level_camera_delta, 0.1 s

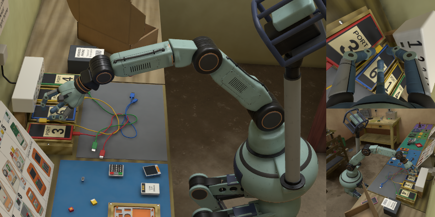R -284 1132 1413, -69 73 -4, -40 -33 85, 29, tips 0 -22 147, 20 11 147, -20 11 146. Base. Camera 1227, 6 61 79, 100 -9 0

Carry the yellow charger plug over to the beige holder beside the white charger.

R519501499500501500492t500504500i497498500m503498500 B500500500
